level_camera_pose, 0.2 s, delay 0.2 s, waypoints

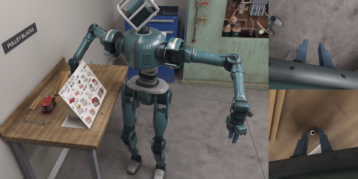R -474 1016 1582, 0 100 0, 72 0 70, 27. L 484 941 911, 0 100 0, 21 0 -98, 26. Base. Camera 1042, -2 56 83, 100 4 0
R382754646500600500572500570027 L621735478500600500521500402026 B500500500

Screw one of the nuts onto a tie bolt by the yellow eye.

R382757646500600499572500569027
